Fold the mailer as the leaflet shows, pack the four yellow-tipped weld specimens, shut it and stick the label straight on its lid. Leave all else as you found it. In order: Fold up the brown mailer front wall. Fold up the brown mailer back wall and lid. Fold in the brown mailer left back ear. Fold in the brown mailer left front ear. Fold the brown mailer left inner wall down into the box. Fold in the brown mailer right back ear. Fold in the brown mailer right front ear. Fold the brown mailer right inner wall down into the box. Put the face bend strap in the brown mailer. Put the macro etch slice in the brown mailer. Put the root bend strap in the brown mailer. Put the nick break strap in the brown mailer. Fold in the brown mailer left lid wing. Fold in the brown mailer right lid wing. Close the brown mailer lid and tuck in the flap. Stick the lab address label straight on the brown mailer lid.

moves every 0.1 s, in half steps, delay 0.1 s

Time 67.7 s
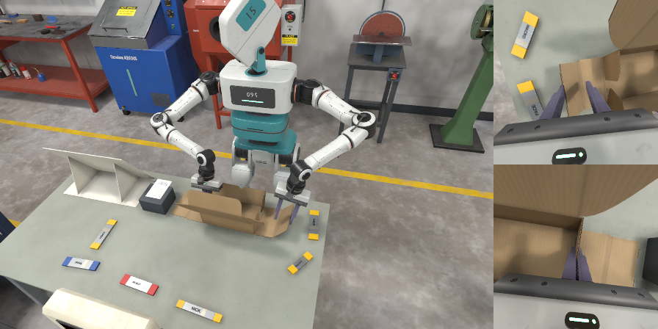C542 R431763467491596472405500531002e383688537 L511752443478597492407482531051e591668483

L454506514483498474500
L465508508485500480460
L490504502493500490460
L508502497499500497460
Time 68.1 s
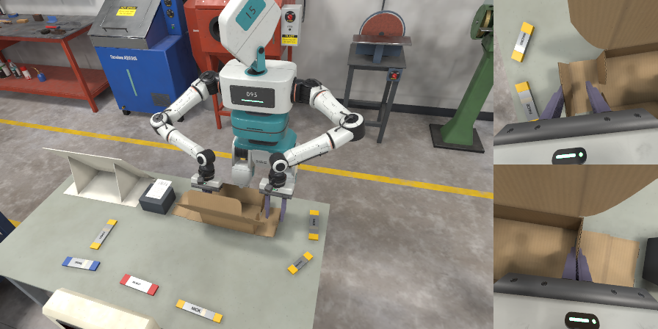C542 R431763467491596472405500531002e383688537 L504753446494598480405500532050e579665478

L516500494500500500460
L514500493500500500472
L511500494
L506500496
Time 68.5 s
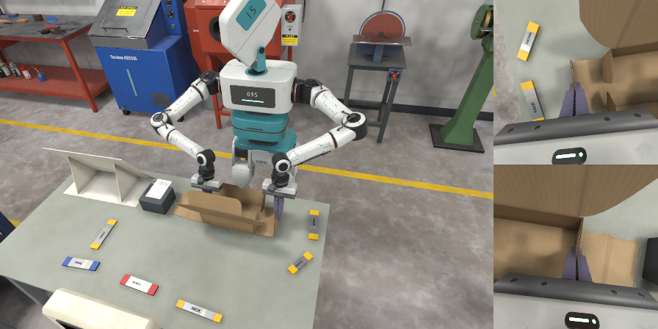C542 R431763467491596472405500531002e383688537 L508752445494598480405501531002e580665478

hold
L501486498
L494458499
L484438501
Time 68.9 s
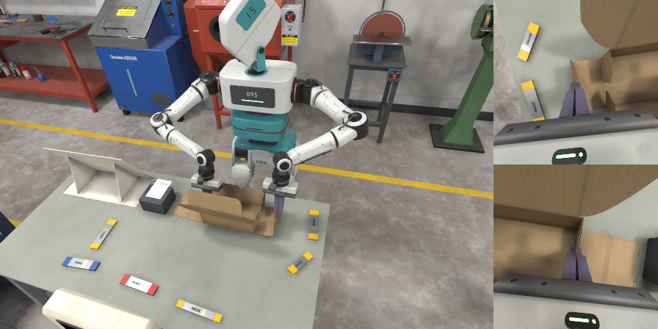C542 R431763467491596472405501531002e383688537 L507750445493598480405499531002e582665479

L472436507
L459444512
L449452514e455470488
L444464516
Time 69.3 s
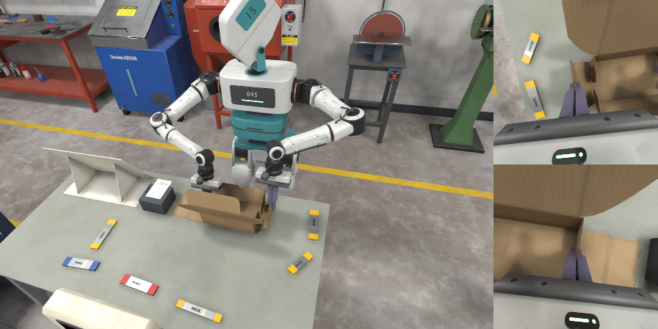C542 R431763467494596471405503531002e382688538 L500737447494598480405500531002e578660478

L441472517
L451484515
L470490508
L485494504
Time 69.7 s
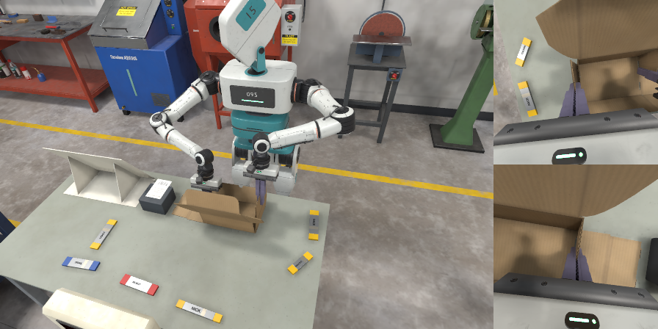C542 R431763467494596471405504531002e382688538 L490733451495598480405502531002e567656475

L493496501
hold
hold
L504500495501500503540
L510500493502500501540
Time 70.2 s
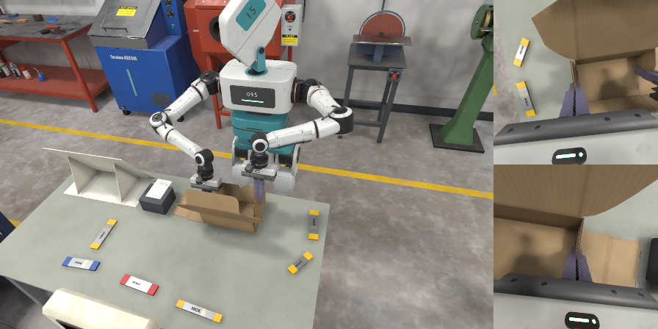C542 R431763467495596471405504531002e382688538 L489732451495598480405501531002e566656475

L509500495500500500540
L510496498502498501540
L543478498506484505540
L584468500514466507536
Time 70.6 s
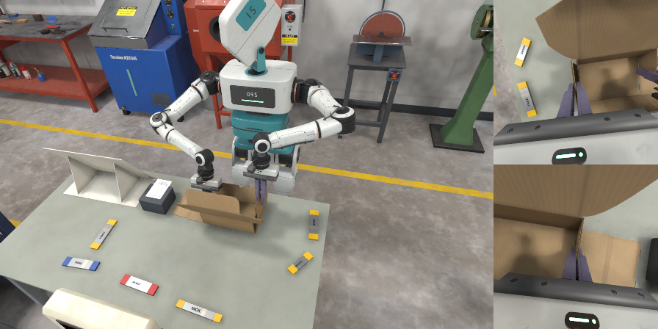C542 R432763467493596471405503531002e382688537 L491732450494598480405500531018e568656475

L600478503524446511500
L597494506531432514540e587508536
L593504508527428517540e593510548
L592508512522430519538
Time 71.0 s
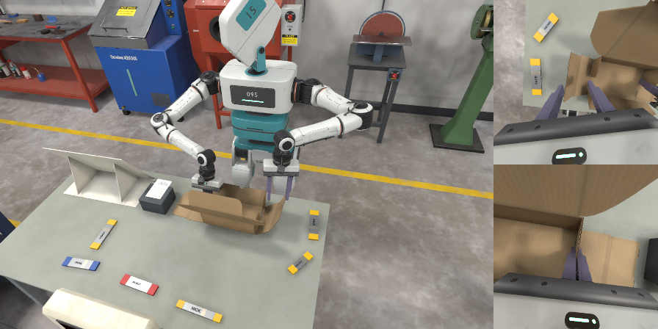C542 R432763467491596472405501531002e383688537 L510727451490599493401490493071e587656482

L585518516521434521500
L576528518523438522500
L560546519523440522500
L540564519520444523500
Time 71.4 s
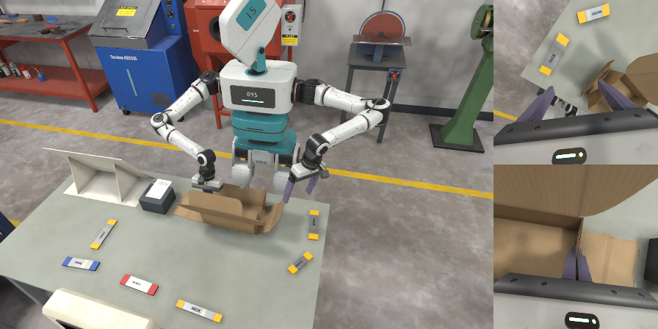C542 R432763467491596472405500531002e383688537 L529730454476597501420480444109e607662496

L512582517516454518500
L487590514509464513500
L459584516507474510500
L440566520503482508500
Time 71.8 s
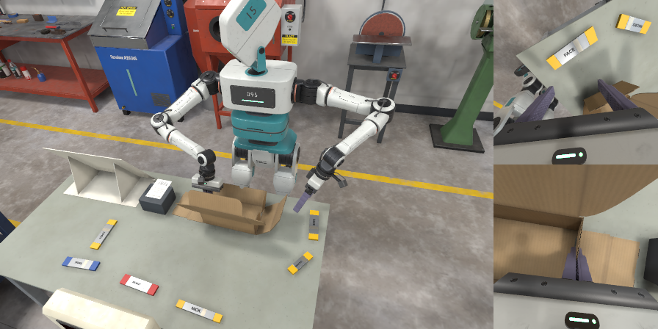C542 R432763467491596472405500531002e383688537 L533747458462592501448479417109e615668504

L430534522497488505500e478504472
L429506520490492507500
L433486515483496508500
L435478516479496508500
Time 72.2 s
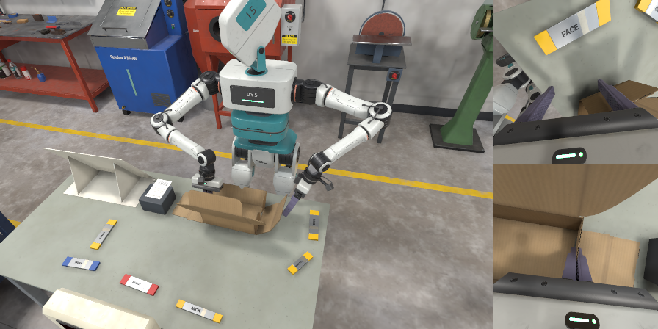C542 R432763467491596472405500531002e383688537 L519755463457590495459475412109e611670499

L436468514475498506500
L439464513475498506500
L439466513477498502500
L439472511480496500500
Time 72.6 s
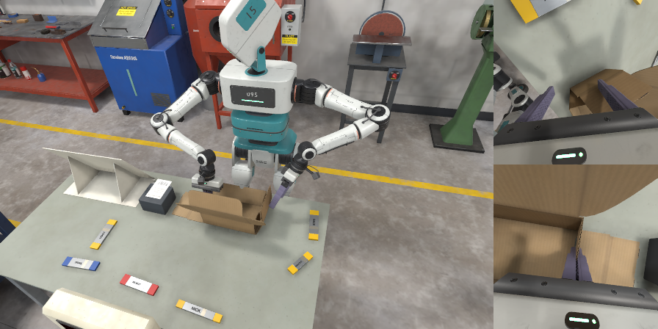C542 R432763467491596472405501531002e383688537 L506749466452585478462458418109e608671497

L448482507487496499500e457500460
L460492497
L471498477
L478498461501500498500
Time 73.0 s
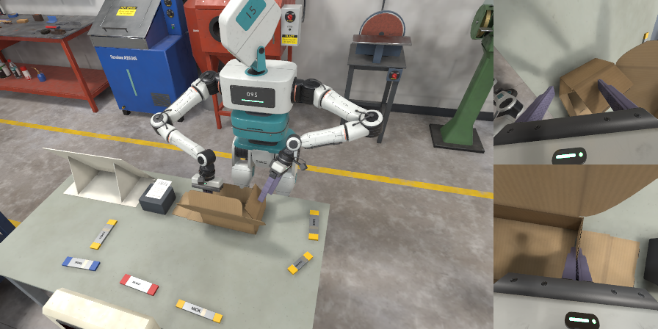C542 R432763467491596472405501531002e383688537 L495744468453583468464450421109e599671489

L479496459499504497500
L479498466500512496491
L479504484501528489500
L479510501502542481479
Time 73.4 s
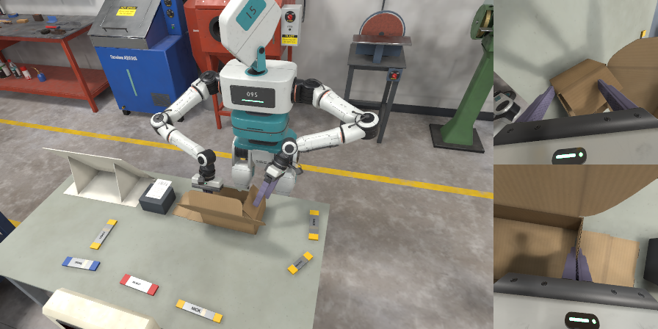C542 R432763467491596472405500531002e383688536 L490743461454584470460451423110e594670485

Re501508503 L480518510507544470500e438470467
L483526512512540461479e413472459
L489532515512534455500e395478460
L491534514510526456481
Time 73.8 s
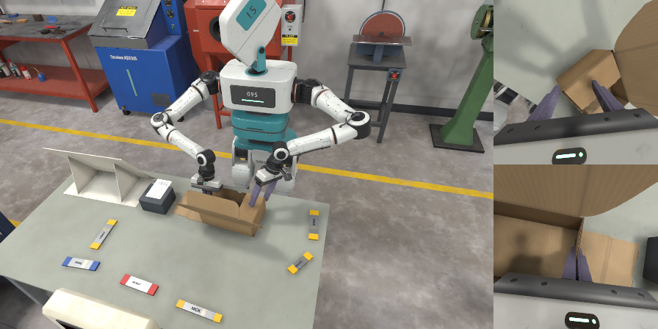C542 R431763467491596472405500533002e383688537 L488747463468594488429468437074e582664479

L500538515503520460500
L499534511495518469482
L508530511492516479500
L510524507494514489488
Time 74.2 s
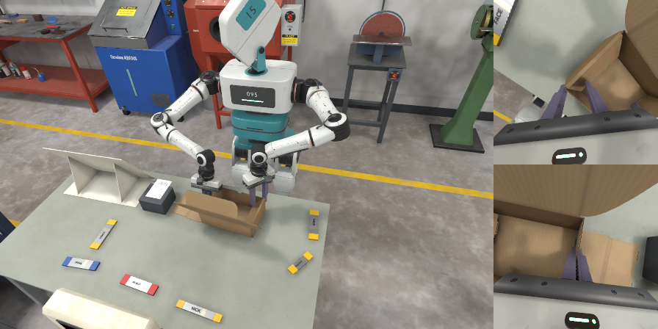C542 R430763467490596472406500533002e383688537 L489752467498600494414495450040e561662474

L516520508495512491500
L512516503493518492495
L513514500488540492500
L512516488481564493490
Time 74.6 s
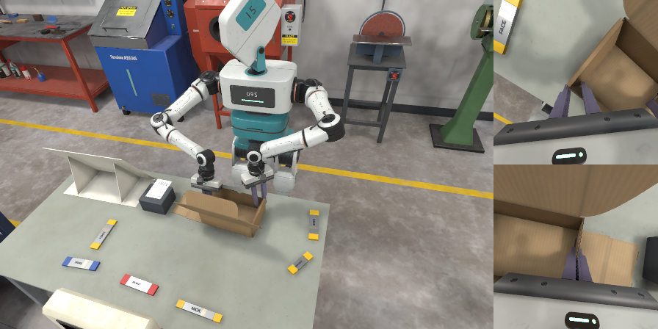C542 R430763467490596472405500533002e383688537 L491755469505599489408500460028e558661473

L507518477472578494500e508488502
L499520464463580494490e504488502
L494524455460572497490
L491530454463558503490
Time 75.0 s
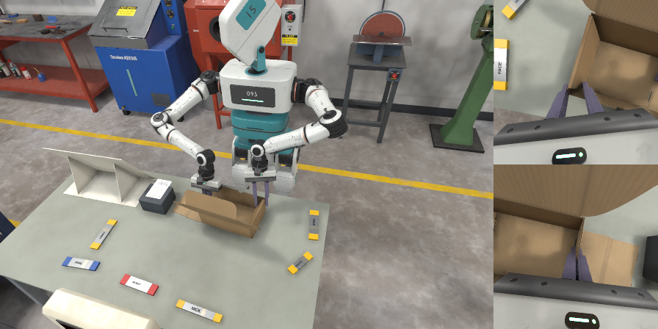C542 R430763467490596472406500533002e383688537 L491754465498595469400499505034e560658474

L490532464478538505490
L493526477490516502490
L497512488497504501490
L500500491497500501490
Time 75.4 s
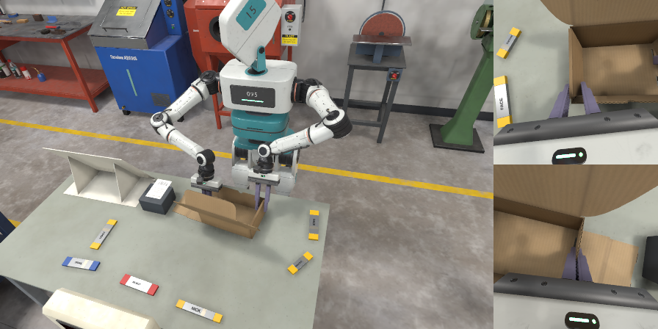C542 R430763467491596472406500533002e383688537 L491756460486589456405501531027e563659474

L494494493497500501490
L494490493498500499490
L496492494498500499490
L494498495496500500491
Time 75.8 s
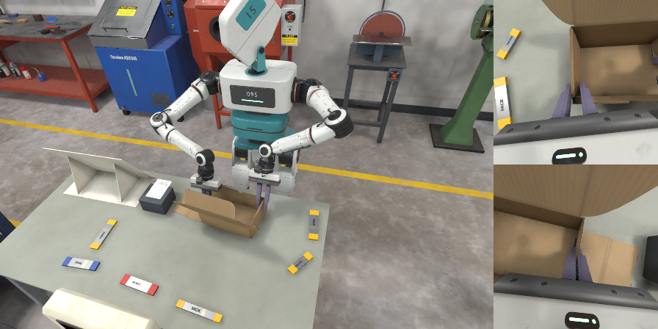C542 R430763467492596472406502533002e382688538 L491755459485589457405500532019e565658474

L494500495496498500491
L494500495498498499492
L494498495498498499492
L494498495496498500492
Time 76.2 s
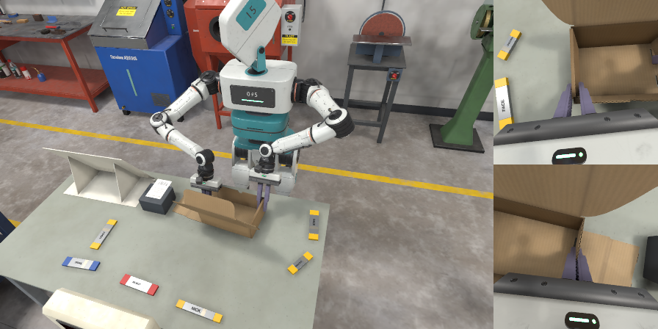C542 R430763467492596472406502533002e382688538 L491755459485589457406500533015e565658475

L492500494496496500493
L492500494497496501493
L491498496497498501494
L489498495496498500494
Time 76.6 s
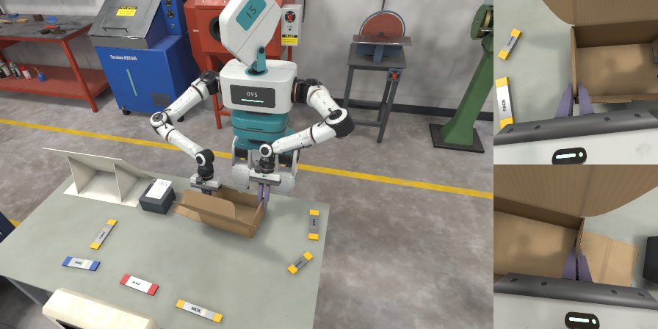C542 R430763467492596472406501533002e382688538 L492755459486589457405500533011e565658475

L489498495496498500494
L489498495496498503495
hold
hold
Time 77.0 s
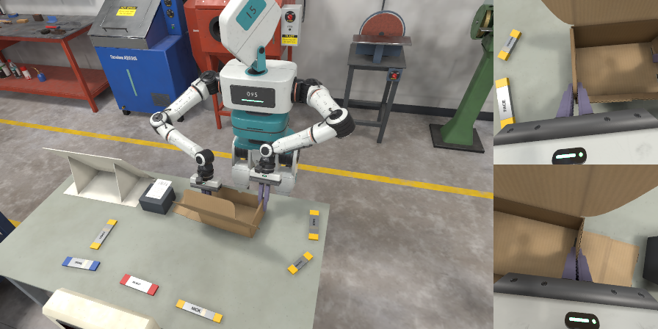C542 R430763467492596471405502532002e382688538 L492755459485589458406500534010e566658475

R508512506506496501509 L489498495496494500510
R508502506506496501524 L488500492495496502508
R506502505 L492508483492506503500
R507494503 L489512473489514504500e500506500
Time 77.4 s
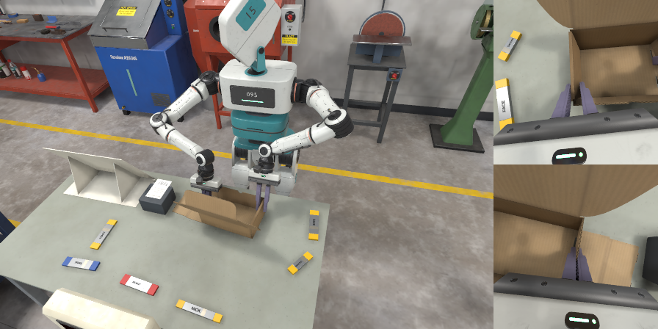C542 R430763467491596473405501532002e382688537 L491755459485589456406501533021e565658474

R502456501 L494512480492510503500
R498414499500498500500 L498506490496504500497
R500392500
R508400497501500498497 L502500501500498500497
